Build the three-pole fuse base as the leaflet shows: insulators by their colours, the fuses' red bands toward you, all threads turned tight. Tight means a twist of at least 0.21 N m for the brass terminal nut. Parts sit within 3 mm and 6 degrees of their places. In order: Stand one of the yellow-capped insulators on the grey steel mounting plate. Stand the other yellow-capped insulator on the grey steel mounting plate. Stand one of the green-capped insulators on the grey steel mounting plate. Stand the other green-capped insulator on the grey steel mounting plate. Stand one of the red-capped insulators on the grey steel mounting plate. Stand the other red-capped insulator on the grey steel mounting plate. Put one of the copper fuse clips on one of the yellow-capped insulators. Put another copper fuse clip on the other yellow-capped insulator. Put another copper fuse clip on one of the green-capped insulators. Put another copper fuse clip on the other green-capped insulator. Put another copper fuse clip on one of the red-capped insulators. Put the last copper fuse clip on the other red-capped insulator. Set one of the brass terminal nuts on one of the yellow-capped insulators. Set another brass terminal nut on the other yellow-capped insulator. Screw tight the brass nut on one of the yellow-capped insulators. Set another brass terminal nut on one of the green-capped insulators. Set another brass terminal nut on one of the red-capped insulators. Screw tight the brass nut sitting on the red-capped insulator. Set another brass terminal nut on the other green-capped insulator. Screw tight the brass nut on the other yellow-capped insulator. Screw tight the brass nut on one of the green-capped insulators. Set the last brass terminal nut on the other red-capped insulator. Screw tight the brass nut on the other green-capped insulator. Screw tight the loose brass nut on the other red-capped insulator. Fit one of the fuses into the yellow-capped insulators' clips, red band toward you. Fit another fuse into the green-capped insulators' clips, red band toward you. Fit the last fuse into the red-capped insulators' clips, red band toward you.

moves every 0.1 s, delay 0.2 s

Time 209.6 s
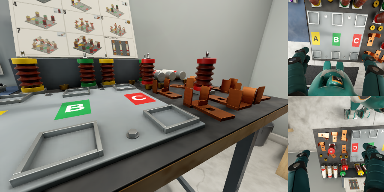C517 R553440308500600499411499454126t500425646i512574647m488574647e610411268 L464459305500600501589500546126t500575645i512426647m488426647e413416253

hold
R500496499e498494494 L500496500e498504504
R501489499e496482486 L501488499501500500500e497508510
R501481499501500500500e494472481 L500480499e498505511
R500478499e495470485 L500477499e501500510
R499481500e498473493 L500481500e502499508
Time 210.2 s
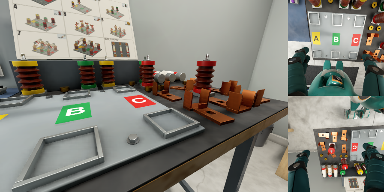C517 R553440307500600500411499454126t500425646i512574647m488574647e609410265 L465458304500600502589499546126t500575645i512426647m488426647e412420254

R499489502499500500500e499481498 L500491502e501504508
R499498502 L499500502499500500500e501508507
Le501508505
R500500500 L500500500
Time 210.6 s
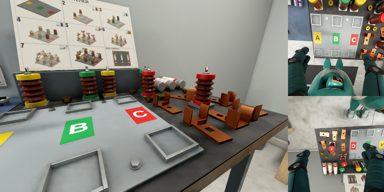C517 R553442306499600500411499454126t500425646i512574647m488574647e608407260 L465460304500600501589499546126t500575645i512426647m488426647e413429257

hold
hold
B498501503
B490505516
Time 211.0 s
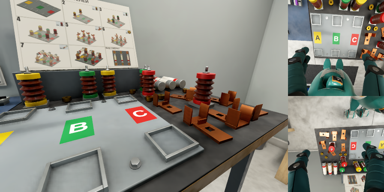C517 R553441307499600499411499454126t500425646i512574647m488574647e607407261 L465460304500600501589499546126t500575645i512426647m488426647e413431258

B478510534
B468513548
B465514551
B470513543
